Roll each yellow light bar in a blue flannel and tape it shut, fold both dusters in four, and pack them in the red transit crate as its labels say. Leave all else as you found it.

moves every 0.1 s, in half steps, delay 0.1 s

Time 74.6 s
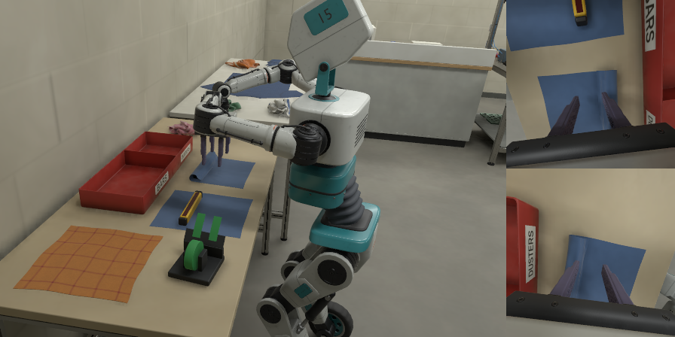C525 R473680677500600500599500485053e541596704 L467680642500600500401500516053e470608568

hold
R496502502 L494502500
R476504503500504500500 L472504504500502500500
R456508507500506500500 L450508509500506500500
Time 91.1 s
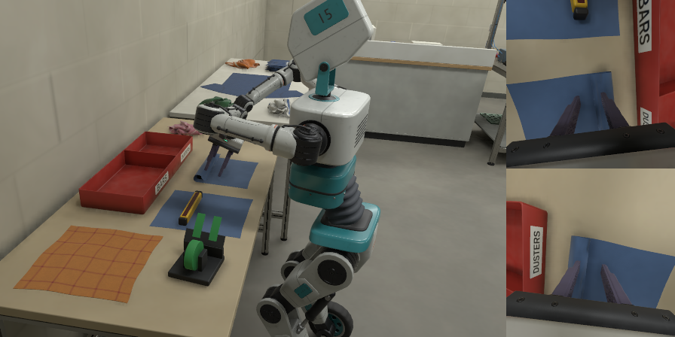C525 R474688677466594505593534486049e553596713 L468688642467594505407466515051e470608568

hold
hold
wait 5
R494488502497502486500 L496488498497500486500
R488476505496502472500 L488476501494500472497
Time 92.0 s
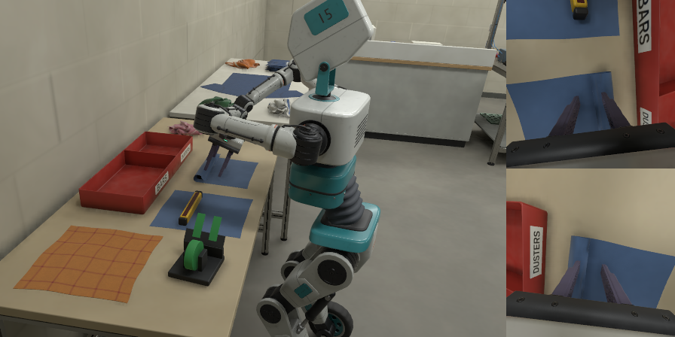C525 R474688677466594505593535486049e553596713 L468688642467594505407466515051e470608568

R474478504496500466500 L472478504494500468500
R466490504494502468497 L462490506496502470500
R464498504494502474500 L460500506496504474500
R468504504497502480500 L466506506497504478500
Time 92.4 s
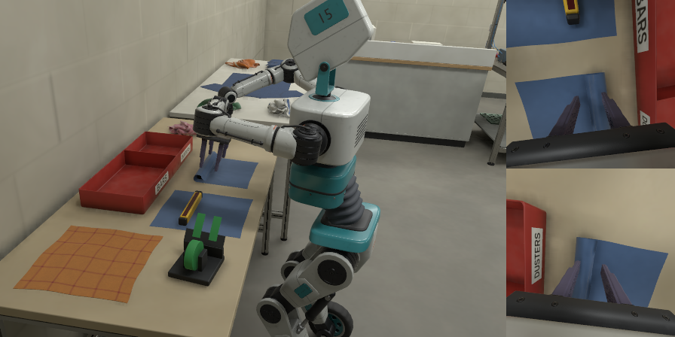C525 R468684678491600501598509483049e539598703 L461684643491600501402491517048e470611568

R478514503499502486500 L478514503499502488500
R490522503500502494500 L488520503500500496500
R496526502 L496526500
R498526502e496504496 L498526500500500500500
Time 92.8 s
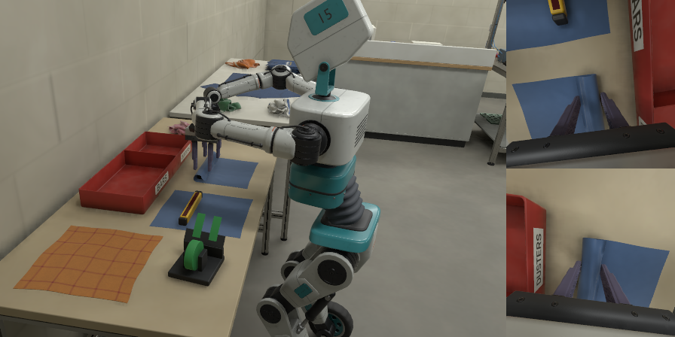C525 R464688678500600500598500482046e534603698 L457688644500600500402500518048e471615570

R498516500e498498496 L500516500
R498504500e498504500
Re498502500 L500500500
R500500502500500500497 L498500500500500500497
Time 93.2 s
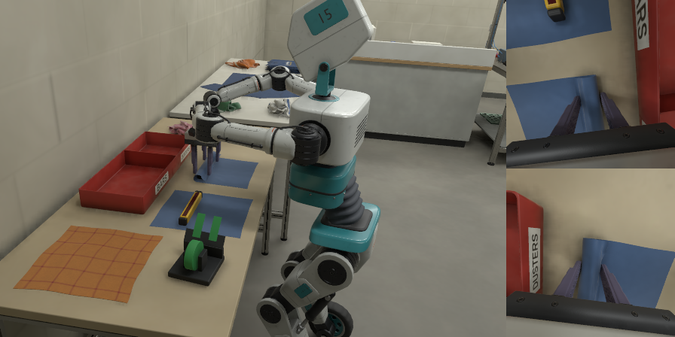C525 R464691678500600500598500482046e533603698 L457691644500600500402500518048e471616570

hold
hold
hold
L500500500500500500497
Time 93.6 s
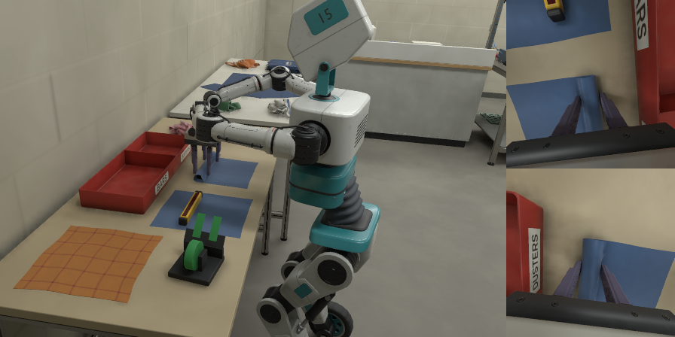C525 R463691678500600500598500482043e533603698 L457691644500600500402500518045e471616570

R500500500500500500497
L500500500500500500497
R502500500500500500497
L500500500500500500497
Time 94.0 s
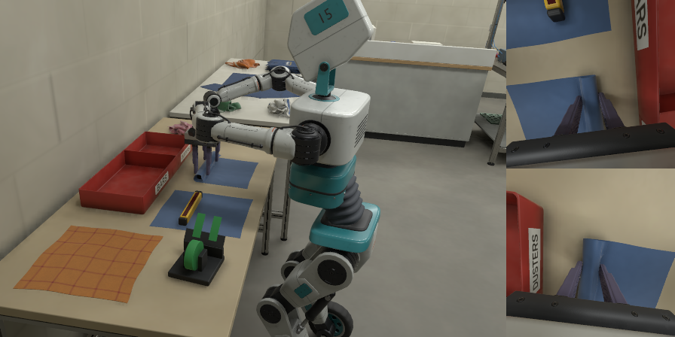C525 R464691678500600500598500482037e533603698 L457691644500600500402500518039e471616570

R500500500500500500497
L500500500500500500497
R500500500500500500497
L500500500500500500497
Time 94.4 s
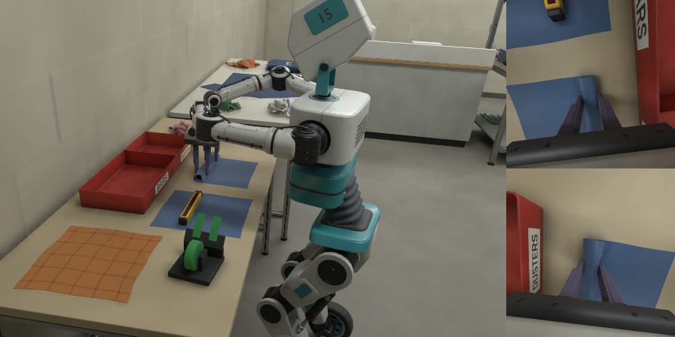C525 R464691678500600500598500482031e533603698 L457691644500600500402500518033e471616570

R500500500500500500497
L500500500500500500497
R500502500500500500497
R500502500500500502500 L500500500500500504500
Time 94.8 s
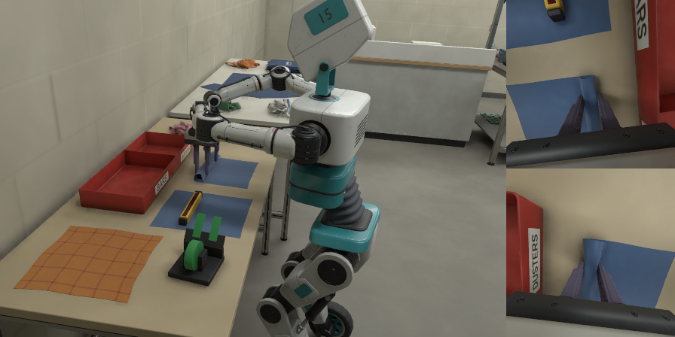C525 R464690678500600500598500482031e533603698 L457691644500600500402500518031e471616570

R500500502503500512500 L502500500503500514500
R500500502505498524500 L502498500503498524500
R502498500506498530500 L504496500506498528500e495472488
R502498500504500530500 L504496500506500530500
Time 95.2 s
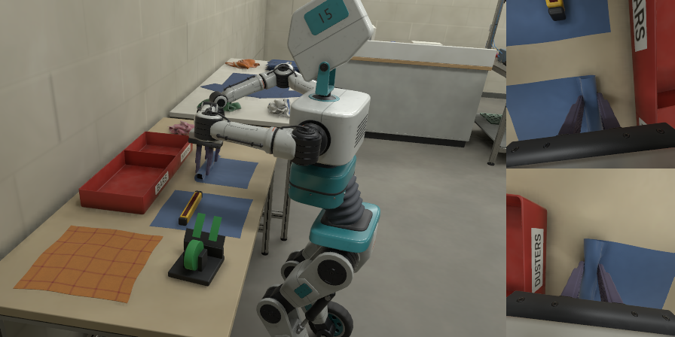C525 R464690678485599503597516483031e540599704 L458690644485599503403484517031e470612568

R502498500504500530500 L504496500506500530500
R502498500506498530500 L504496500504498528500
R502498500506498530500 L504496500504498528500
R502498500504498528500 L504498500506500530500
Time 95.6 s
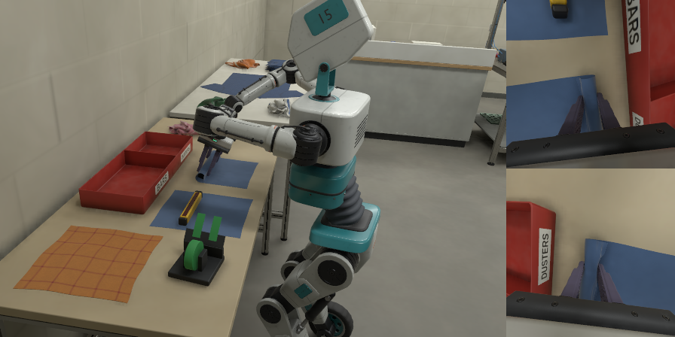C525 R464690678462592507591539485031e548597710 L459690644463593506409462515031e470608568

R502498500504500528500e534518528 L504498500506500530500
R502498500504500530500 L504498498504500530500
R502498500504498530500 L504498498504500530500
R502498500506498528503 L504498500504498528503
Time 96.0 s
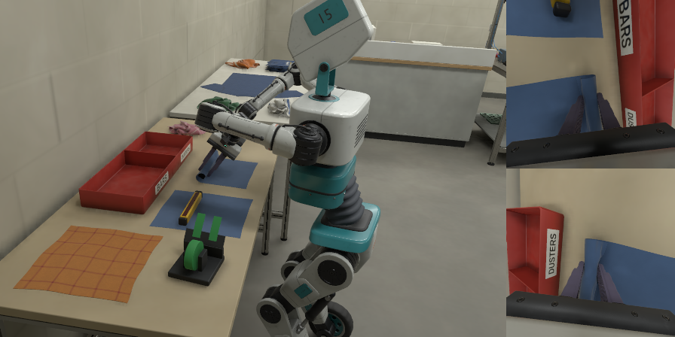C525 R465689678443581509580558487031e556601716 L459689643442581510420442513031e472607572

R500498500503500518500 L502498500501498516500
R502500500500500504507 L502500500500500504506
R506498498499500488500 L506500498499500488500
R512498499497500476504 L514498497497500476504
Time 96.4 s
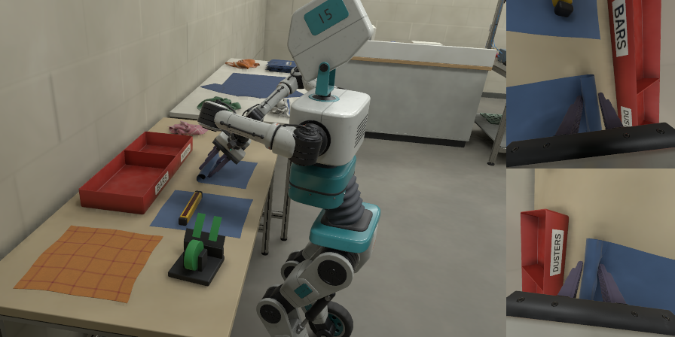C525 R466689678439579510578562488038e557603717 L460689643439579510422438512037e473607574

R514496499496500472500 L516496497494500472500
R516494499496500470504 L516496497494500470504
R518494497496500468500 L518494497496500468500
R520494495494500468504 L520494497496500468504
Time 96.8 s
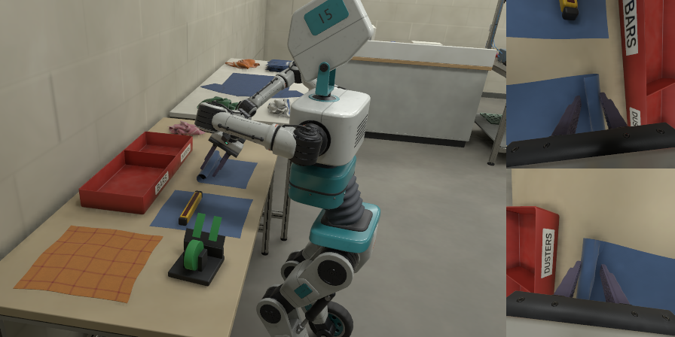C525 R469688678458591507590542486045e553596713 L464688643459591506410458514045e471607569

R520494497494500468500e477484481 L520496497496500468500e495502488
R520496497494500468503 L520496499496500468503
R520498495496500470500 L518498497496500470500
R520502497496500474500 L518500497494500474500
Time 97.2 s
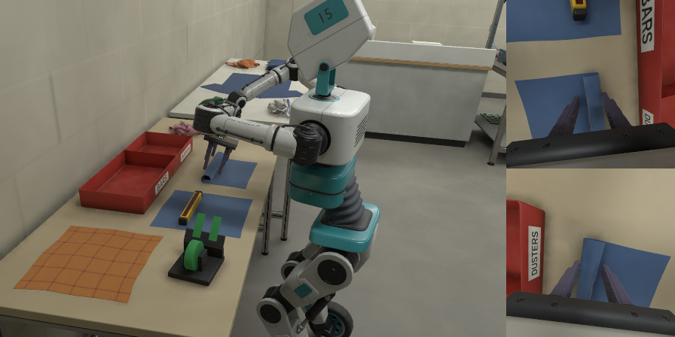C525 R474687677481598503597519485052e548594709 L468687642481598503403481515052e469609567

R512500497497500484500 L512500499497502484500
hold
hold
hold
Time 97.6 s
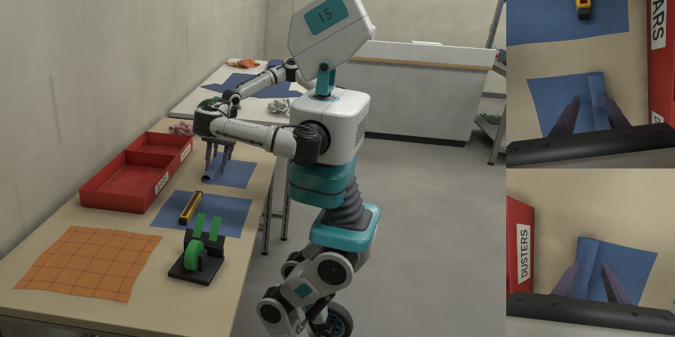C525 R475687676488599502598512485052e546595708 L470687642489599502402488516052e469610567

R494492502500502498500 L494492500
R488484503500502494504 L486484501498500496504
R478486503499500488500 L478486501497500488500
R474498504497500484500 L474496506499500482500
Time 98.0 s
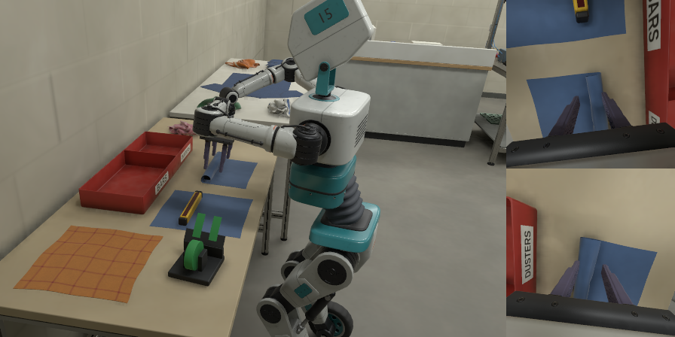C525 R473684677493600502598507484055e543595705 L467685642493600501402492516055e469610567

R480510503497502486500 L478510503499500486500
R490518503500502492500 L488520503498500492500
R496526500500500498500 L496524502
R498528500 L498526500
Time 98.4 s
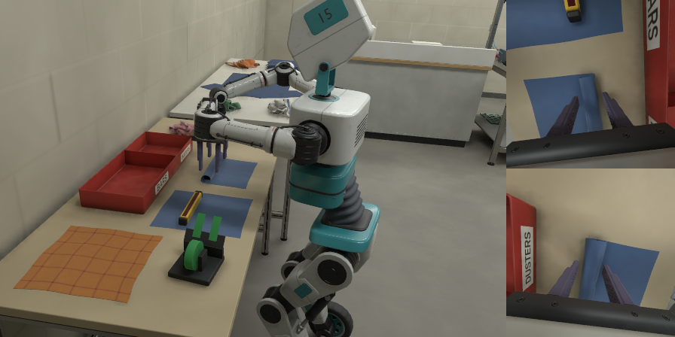C525 R470688677500600500599500483056e538599702 L464688643500600500401501516056e470614569

R500518500e498502498 L500518500
L500506500
hold
R500500502500500500497 L500500500500500500497
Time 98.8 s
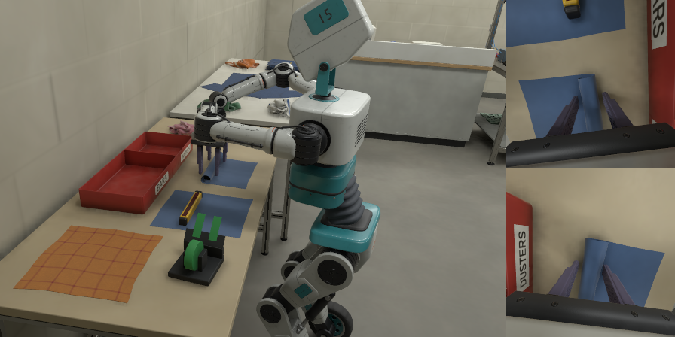C525 R470690677500600500599500483056e537600701 L464690643500600500401500516056e470615569

hold
hold
hold
L500500500500500500497
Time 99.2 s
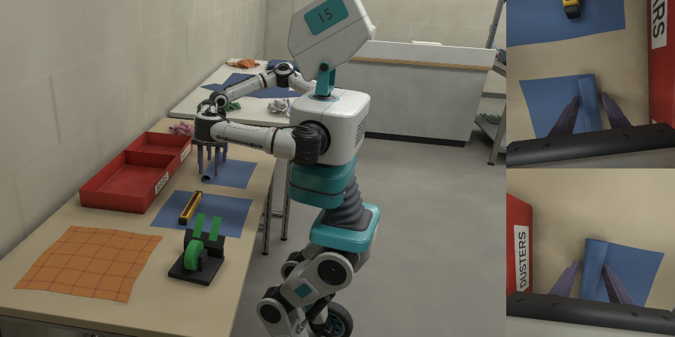C525 R470690677500600500599500483053e537600701 L464690643500600500401500516053e470615569

R500500500500500500497
L500500500500500500497
R500500500500500500497
L500500500500500500497
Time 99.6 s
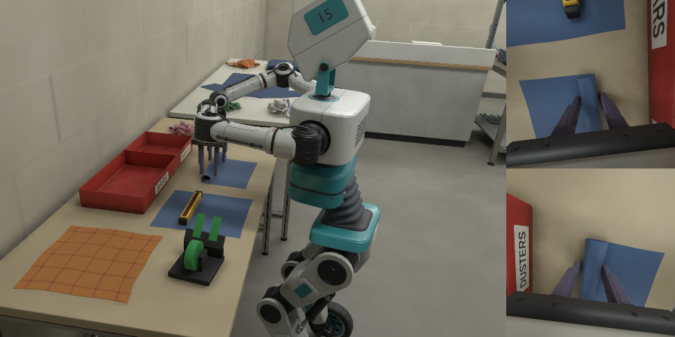C525 R470690677500600500599500483047e537600701 L464690643500600500401500516047e470615569

R500500500500500500497
L500500500500500500497
R500500500500500500497
L500500500500500500497
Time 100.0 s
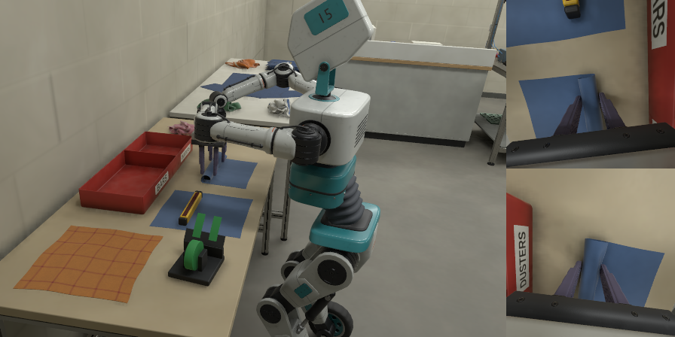C525 R470690677500600500599500483041e537600701 L464690643500600500401500516041e470615569

R500500500500500500497
L500500500500500500497
R498500500500500500497
L500500500500502500497
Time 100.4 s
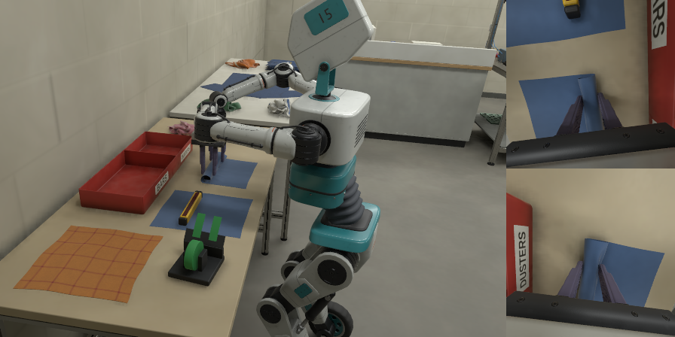C525 R470690677500600500599500483035e537600701 L464690643500600500401500516035e470615569

R500500500500500500497
L500500500500500500497
R500500500500500500497
L500500500500500500497
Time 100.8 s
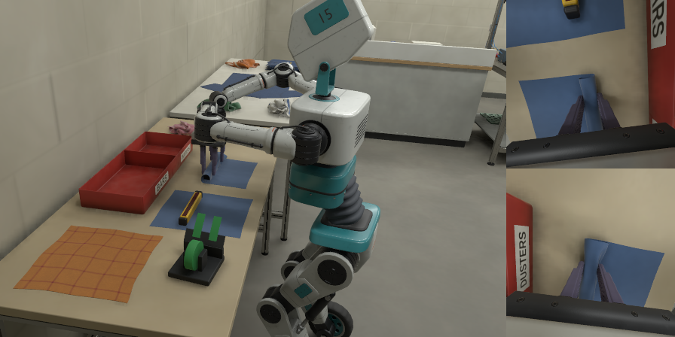C525 R470690677500600500599500483031e537600701 L464690643500600500401500516031e470615569

R500502500500500500497
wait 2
R500502500500500502500 L500500500500500502500
R500502502503500512500 L500500500503500512500
R498500502505500524500 L500498500505500524500e498474492
R500498502506500530500e540478530 L500496500506500530500
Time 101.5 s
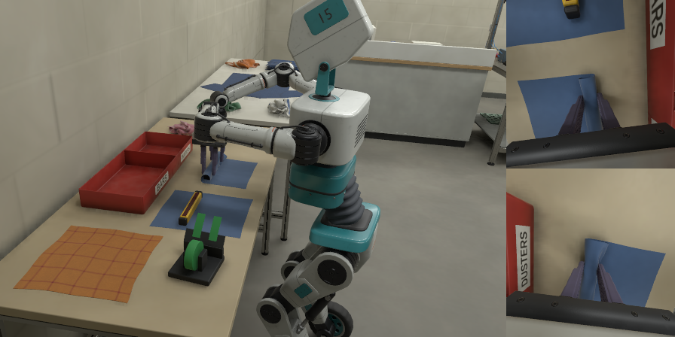C525 R470690677494600501598506484031e541598704 L464690643494600501402493516031e470612567

R500498500504500532500 L500496500504500530500e500482496
R498500500504500532500 L500498500504500530500
R502500500504500530500 L502498498504500530500
R500500502504500530500e534504524 L502496500504500530500
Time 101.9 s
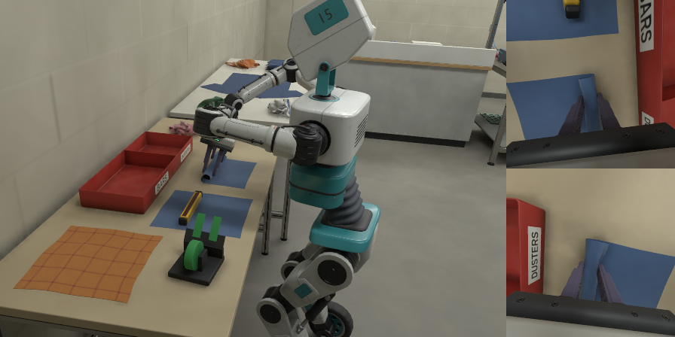C525 R470689677470595505594530485031e550595710 L464690643470595505406470515031e470608568

R500500502506500530500e534520528 L502498500504500528500
R500500502506500528500 L502498500504500528500
R500500500504500528500 L500498498504500530500
R500500500504500530500 L500500498504500530500e516488529
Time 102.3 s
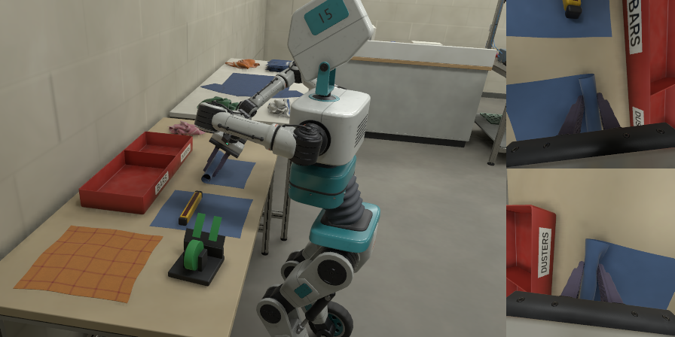C525 R470689677450586508585551487031e557599716 L464689643450586508415449513031e472606572

R502498500504500528503 L502498500504500528503
R500498500503500518500 L502498500501500516500
R498500500502500504506 L502498500500500502506
R504500500499500488500 L506498500499500488500
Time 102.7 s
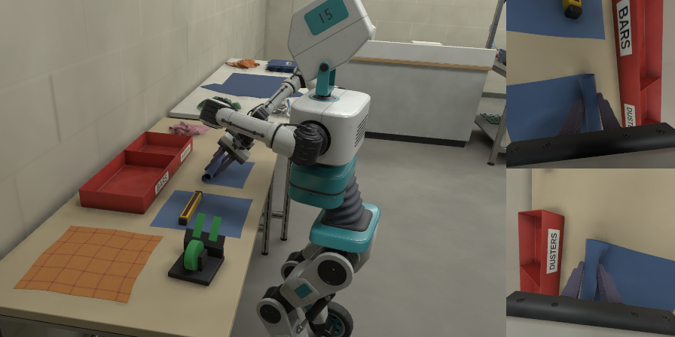C525 R470689677437577510576564488037e560604718 L465689643437577510424436512034e474605576

R512498499497500478504 L512498497497500478504
R516496497496500472500 L514496495494500472500
R516494497496500468504 L516496497494500468504
R518492497494500468500 L518496499494500468500
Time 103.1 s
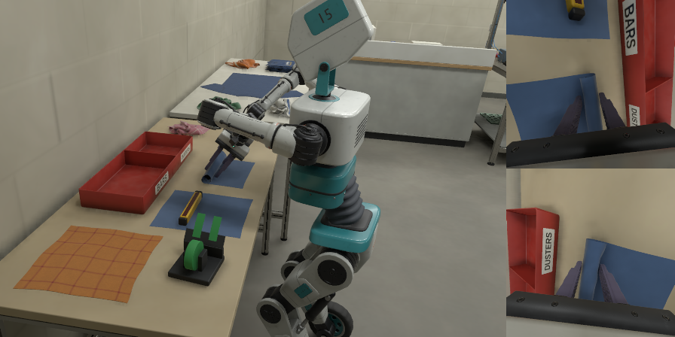C525 R473688677451587508585550487045e557596715 L467688642451587508414450514045e472605571

R520494497494500468504e481474481 L520494497496500468504
R520496497494500468500e477480479 L522494499496500468500
R520496495496500468503 L520496497496500470503
R520498497496500470500 L520500497494500470500
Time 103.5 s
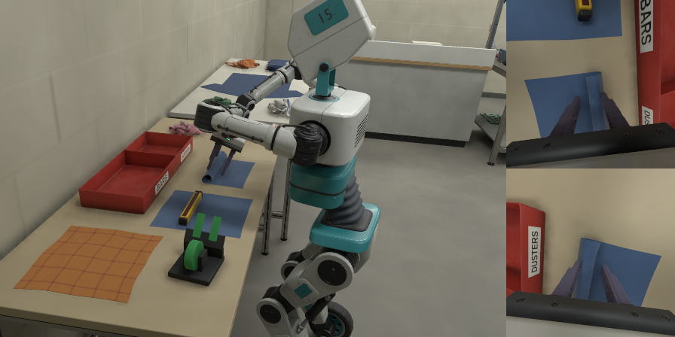C525 R477687676473596504595528485052e552592711 L472687642473596504405473515052e470607567

R520500497494500474500 L518500497496500474500
R512500497497500484500 L510500499497500484500
hold
L502500500500500500500
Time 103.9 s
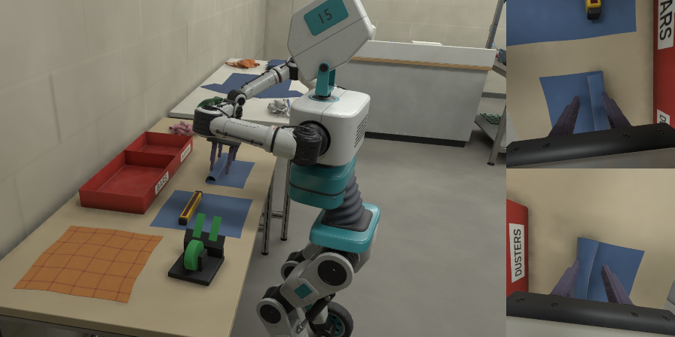C525 R480687676488599502598512485052e549593709 L475687641489599502402488516052e469609567

hold
hold
R494492500500500498500 L492492500500500498500
R488484503500502494504 L486484501500500496504
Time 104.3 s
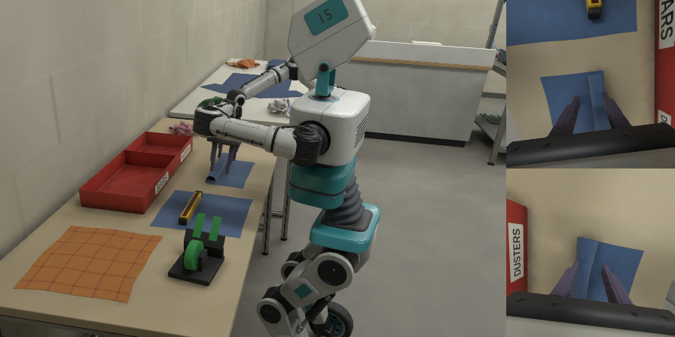C525 R480687676488599502598512485052e549593709 L475687641489599502402488516052e469609566

R480486503497502488500 L478486503497502488500
R478496503497502484500 L476496505497502482500
R482510501497502486500 L482510503497502486500
R492520500500500492500 L490520501500500494500
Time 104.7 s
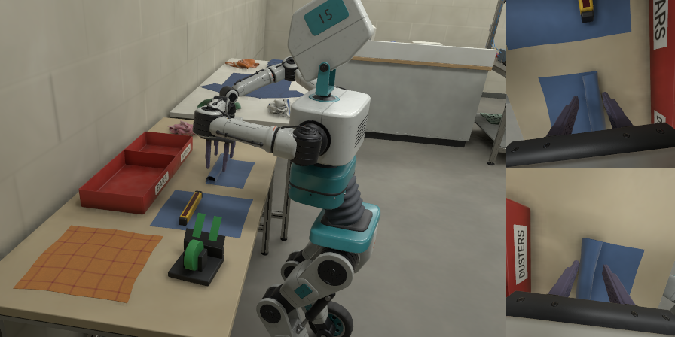C525 R476685676498600500599502483056e542595705 L470685642498600500401498517056e469611567

R498526500500500498500 L496526500500500498500
R498528502 L498528500e500510500
R498520502e496502498 L500518500e500502502
R500506500e500498498 L500506500
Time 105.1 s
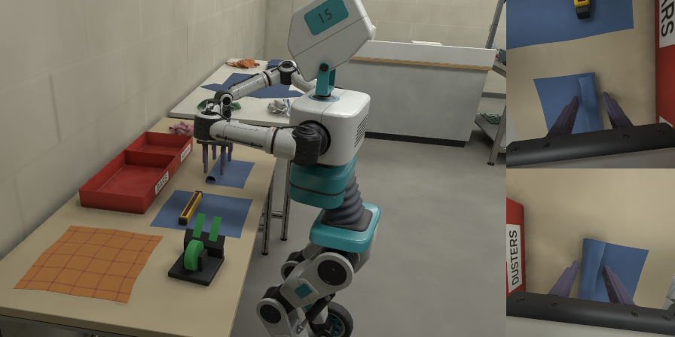C525 R475690677500600500599500483056e540597704 L469690642500600500401500517056e469613567

hold
R500498500500500500497 L500498500500500500497
hold
hold
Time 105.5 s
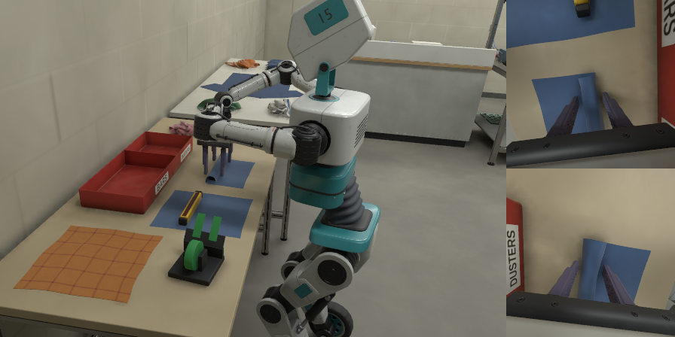C525 R475690677500600500599500483056e541597704 L469690642500600500401500517056e470614567

hold
R500500500500500500497 L500500500500500500497
L500500500500500500497
R500500500500500500497 L500500500500500500497
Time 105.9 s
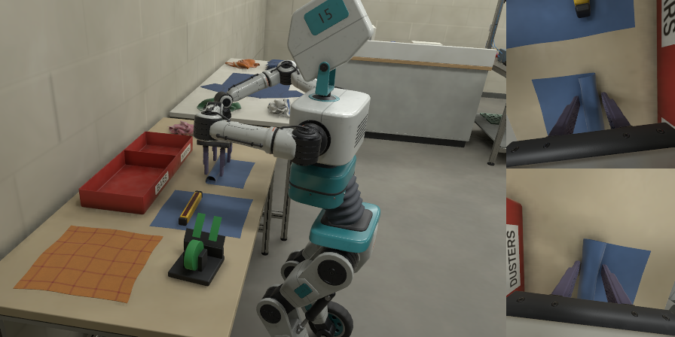C525 R475690677500600500599500483050e541597704 L469690642500600500401500517050e470614567

L500500500500500500497
R500500500500500500497 L500500500500500500497
L500500500500500500497
R500500500500500500497 L500500500500500500497
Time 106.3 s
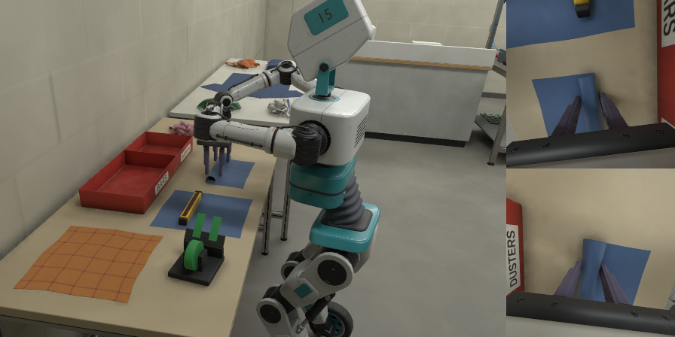C525 R475690677500600500599500483044e541597704 L469690642500600500401500517044e470614567

L500500500500500500497
R500500500500500500497 L500500500500500500497
L500500500500500500497
R500500500500500500497 L500500500500500500497
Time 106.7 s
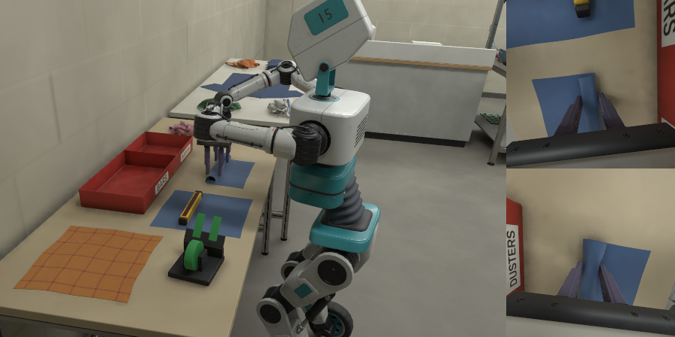C525 R475690677500600500599500483038e541597704 L469690642500600500401500517038e470614567

L500500500500500500497
R500500500500500500497 L500500500500500500497
L500500500500500500497
R500500500500500500497 L500500500500500500497
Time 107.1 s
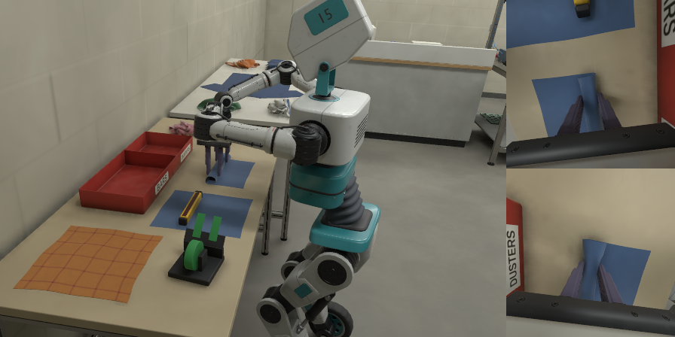C525 R475690677500600500599500483032e541597704 L469690642500600500401500517032e470614567

L500500500500500500497
R500500500500500500497
L500500500500500500497
R498500500500500502500 L500500500500500502500
R496500500503500512500 L496500502503500512500
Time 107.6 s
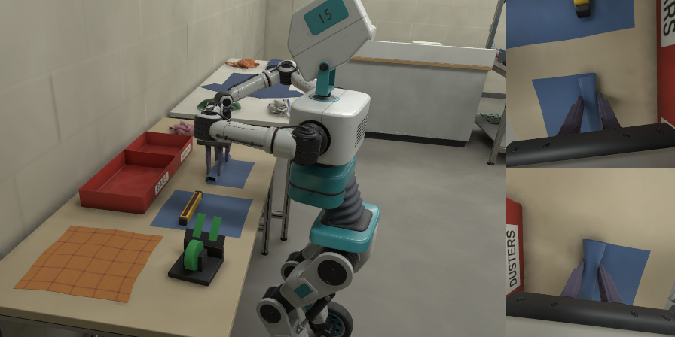C525 R475690677500600500599500483031e541597704 L469690642499600500401499517031e469613567

R492498502503500524500 L494498502505500524500
R492496502504500530500 L494496502506500530500
R492496500506500532500 L492496502504500530500
R492496500506500530500 L492498500504498530500
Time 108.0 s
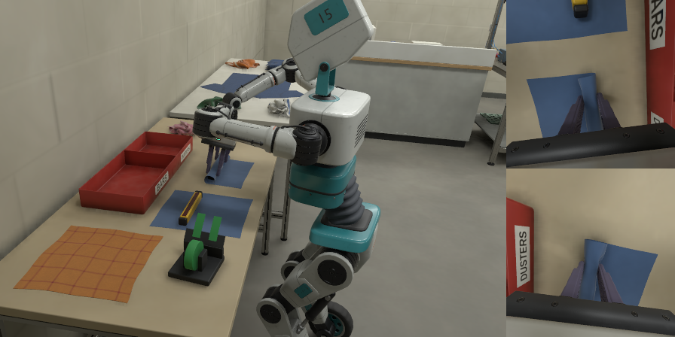C525 R474690677482598503597518484031e546595708 L468690642482598503403481516031e469611567

R492496500504498530500 L494496500506498530500e507478512
R492498500504498530500e534514526 L494496500506500528500
R492498502504500530500e532522526 L492498502504500528500
R492498502504500530500e525522520 L492498502504500530500
